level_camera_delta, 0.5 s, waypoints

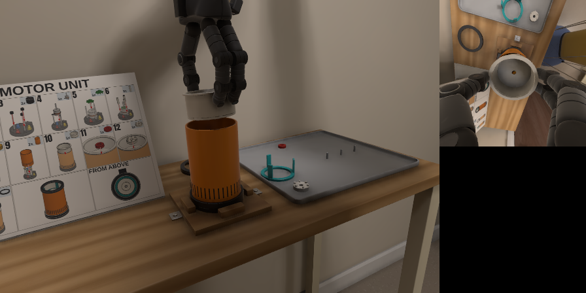R -25 72 528, 0 100 0, 57 0 -82, 86, tips 0 -57 177, 15 52 178, -15 52 178. Base. Camera 307, -2 32 95, 100 7 0

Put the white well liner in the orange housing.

R503506502496500517486t500509500i500494500m500493500 B500500500
